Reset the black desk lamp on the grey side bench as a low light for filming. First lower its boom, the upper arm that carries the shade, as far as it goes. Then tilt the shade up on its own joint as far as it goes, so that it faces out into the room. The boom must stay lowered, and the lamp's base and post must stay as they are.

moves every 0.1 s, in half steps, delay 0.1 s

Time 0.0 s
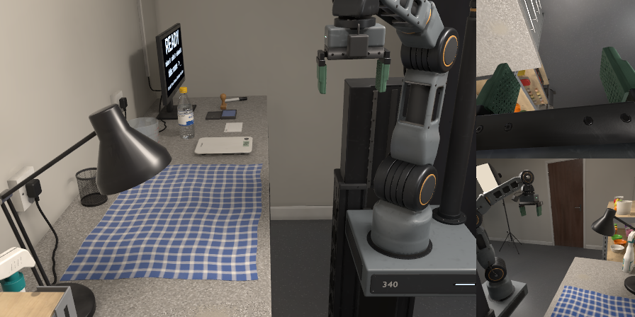C522 R549550456501600500600499495094e604541506

hold
R485500490496504501500
R463502473488512503500
R436504460478520504500
R415504452473524506500
R401502452469528507500
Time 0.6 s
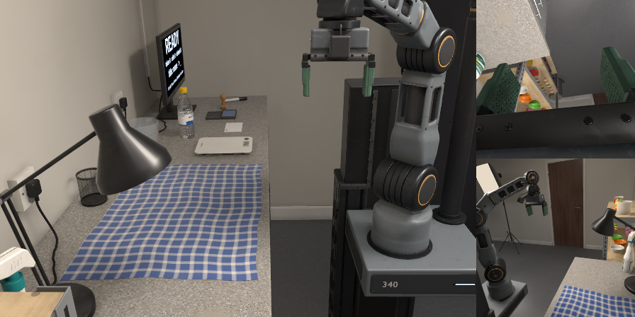C522 R536551448497599486598501482094e598541500

R393502454467532508500
R389500461467534508500
R387500470467534508500
R383500478467534508500
R380498487465534508500
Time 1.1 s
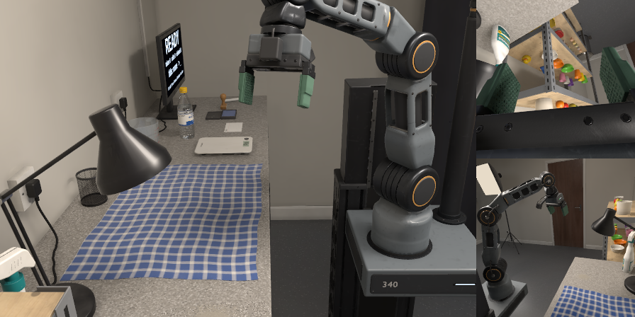C522 R505551439482590460588496452094e584542492

R377498498465536508500
R378496508465538508500
R376496519465538510500
R375496528467538509500
R391498532471536506500
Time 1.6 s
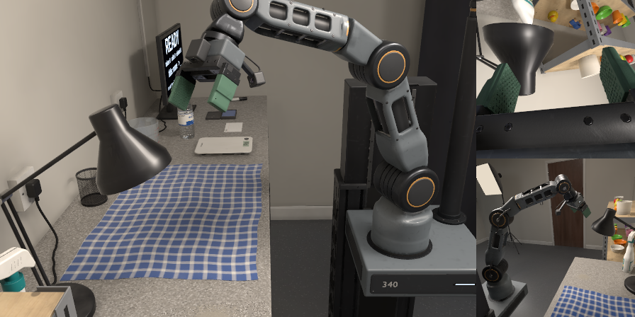C522 R475551441462574445570484430094e571545490

R415498531474528505500
R452496522485516506500
R482498509495508504500
hold
hold
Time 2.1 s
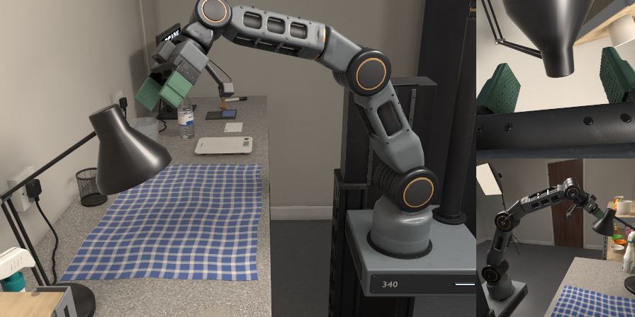C522 R459550447449564443557475422094e563548491

R495500497499500502476
R474502483494502508500
R450506464490506515500
R437510454487506518500
R436512452485506521500
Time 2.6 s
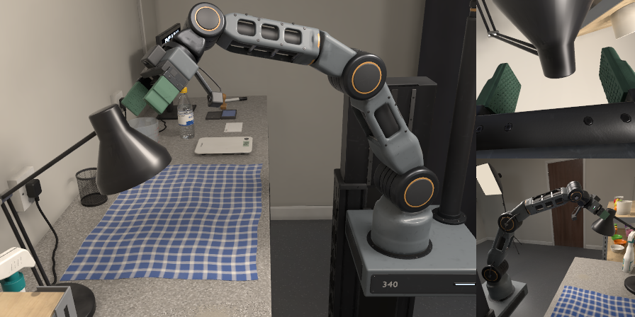C522 R452551442443557441557475421088e560550490

R452512462487508518500
R469508473490506515500
R483504486
R490504493
R495502497498500501500
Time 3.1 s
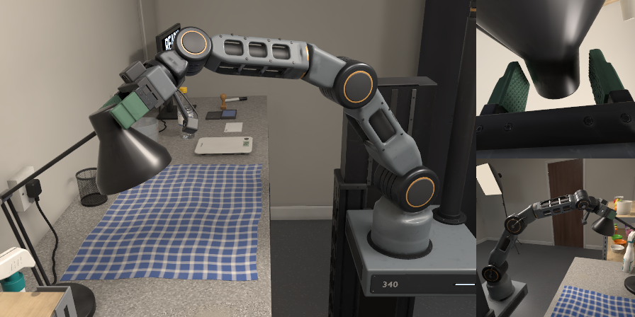C522 R442554434434545439556476421070e554554486

hold
hold
hold
R499500498500500500460
R500500500500500500460
R500500500500500500460
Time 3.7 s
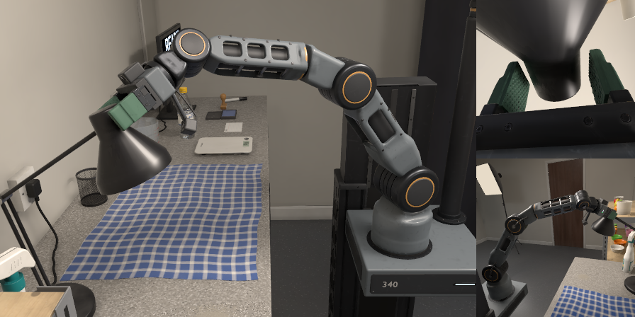C522 R442554434434544439556475421070e554554486

hold
R500500500
R500500500500500500460
R500500500500500500460
R500500500500500500490
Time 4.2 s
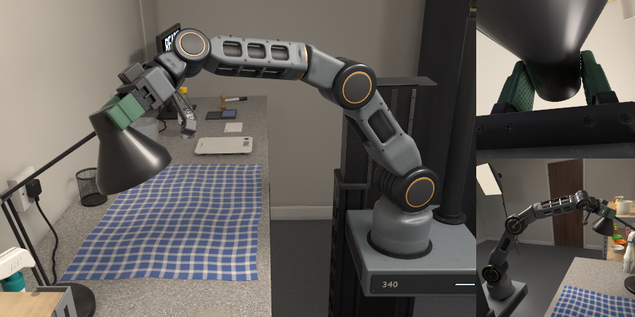C522 R442554434434544439556475421054e554554486

R500502500501500502490
R506512498502500506490
R514526498501500512500
R524544495504500520500
R527558494505498524500
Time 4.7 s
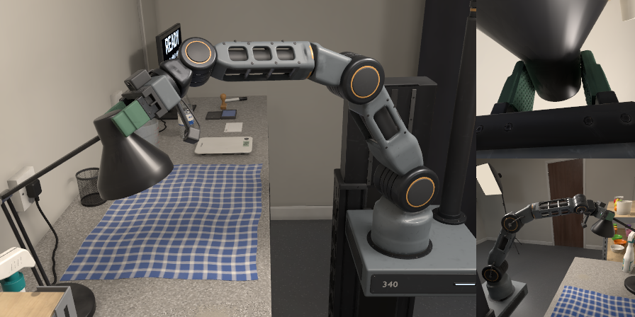C522 R445559434429537440558482420053e561549487

R525560493504498522500
R521556494504496520500
R517554495504496520500
R513552494503496518500
R511552495503496518500
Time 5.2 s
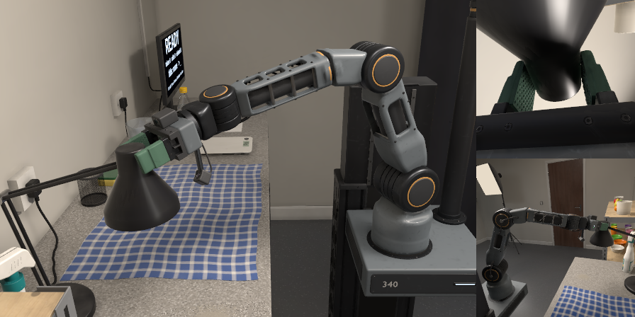C522 R450572433423525442559497420053e568546489

R509554495504496520500
R507552496504496520500
R503550497503496518500
R501540496502496514500
R499528496500496508500
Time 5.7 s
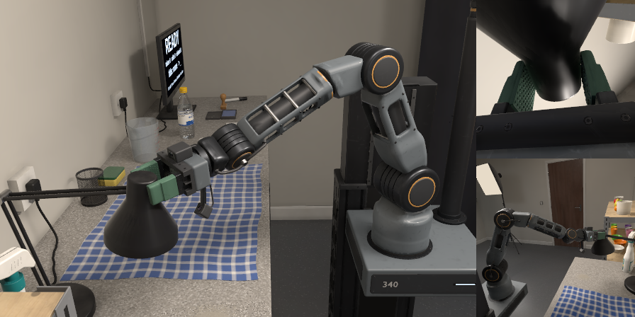C522 R452587433419512442559511420053e567547487

R497516497501498504500
R497510497501498502500
hold
hold
hold
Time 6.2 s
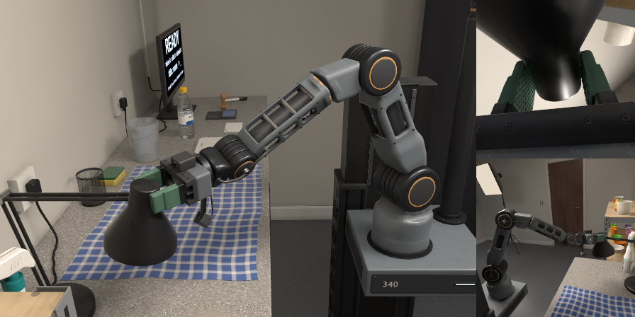C522 R453589433419510442558513420053e566547487

R495504497499496488500
R495504497497496476500
R497504497494496466500
R497502497493498462500
R496500499493498462500
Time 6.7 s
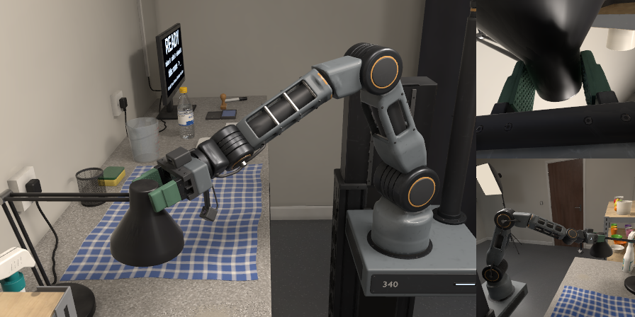C522 R453589433423526441560498420053e567547488

R496498499493500462500
R496498499491500463500
R496498499491500463500
R496498499491502461500
R496498499491502461500
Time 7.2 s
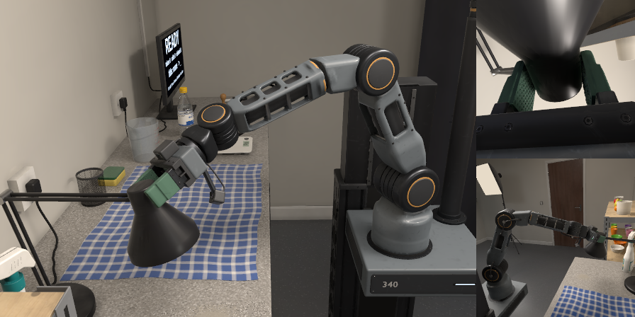C522 R453589433434545439557476421053e565548488

R496498501493502460500
R496498501493502460500
R496498501493502460500
R496500501491502461500
R496500501492502465500
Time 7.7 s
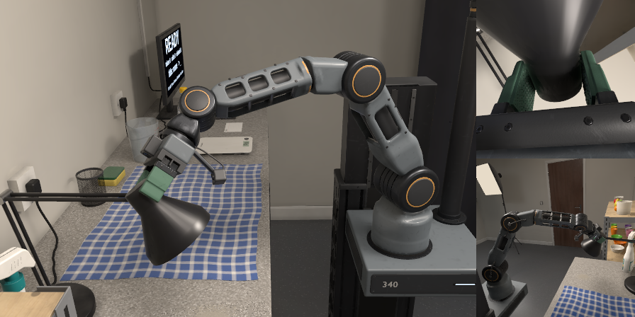C522 R453589433456563436542452423053e557552487

R496500501494502471500
R496500501493502477500
R496502501494502481500
R494502502496502485500
R494502502497502488500
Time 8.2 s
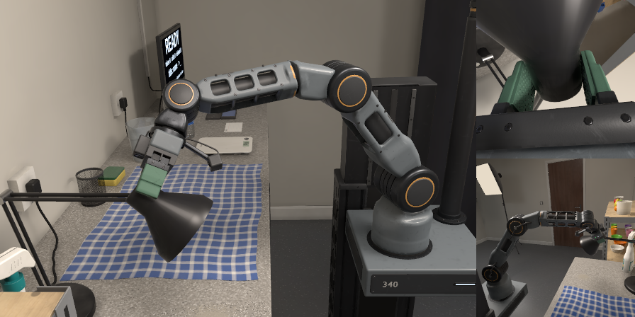C522 R453589433468568434532443425053e552555486

R496502501495504489500
hold
hold
R498500501500500500500
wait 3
R500500500500500500500
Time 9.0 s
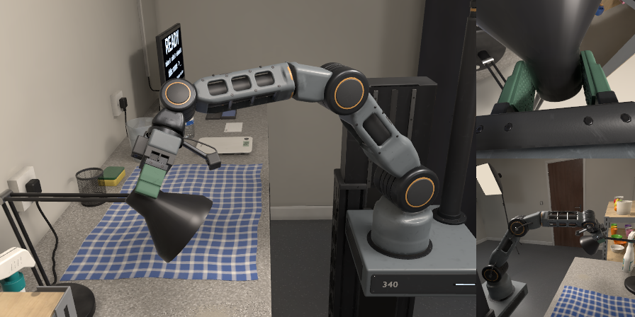C522 R453589432470569434532442425053e550556486

hold
hold
hold
R500500500500500500531
hold
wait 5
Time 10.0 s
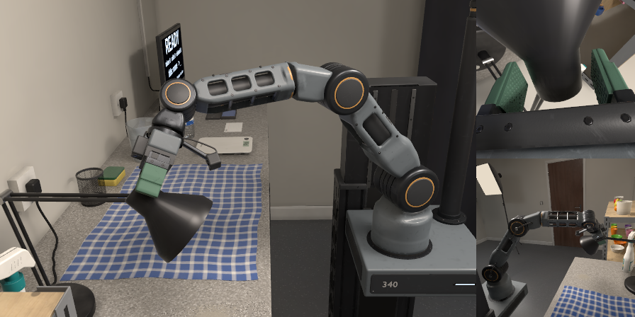C522 R453589432470569434532442425084e550556486

hold
R501498504499502498500
R507486519496506493500
R517470539
R535454556
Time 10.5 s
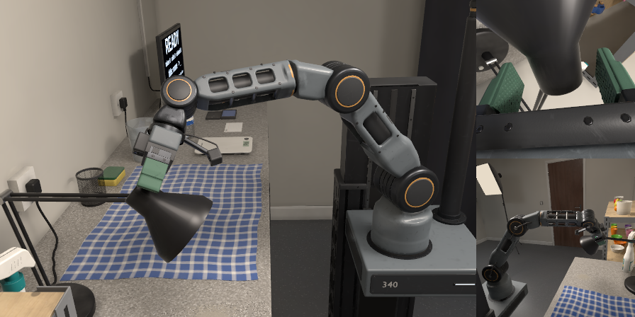C522 R454587435471569434528440425084e551556487

R554448564
R571452567
R579460563
R566472549
R549484532
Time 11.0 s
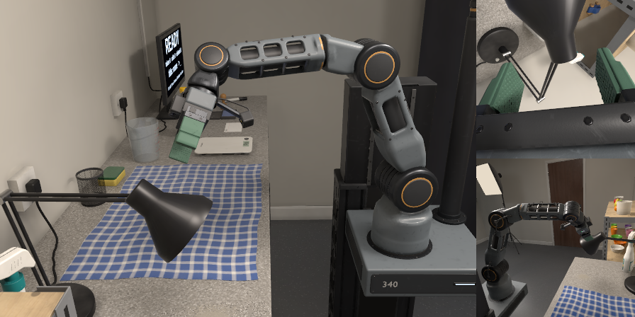C522 R472574453470568433528440425084e572544495

R525496514
R507500504
hold
hold
hold
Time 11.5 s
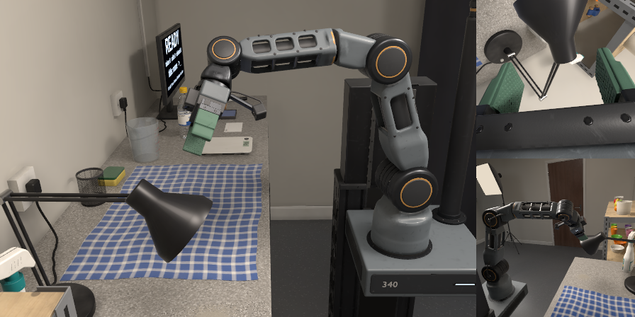C522 R476574455471569434528440425084e575544496

hold
hold
hold
hold
hold
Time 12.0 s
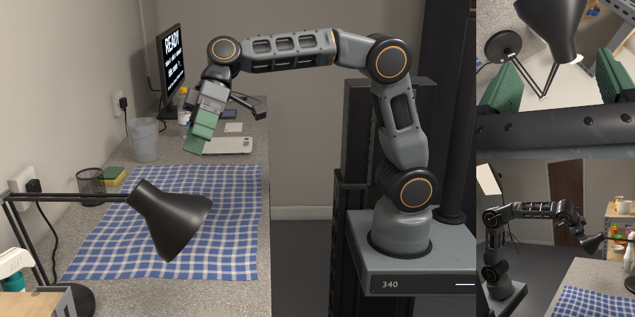C522 R475574455471569434528440425084e575544496

hold
hold
hold
hold
hold
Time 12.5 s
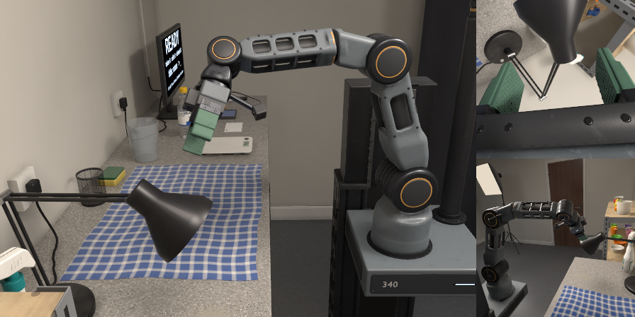C522 R475574455471569434528440425084e575544496

done
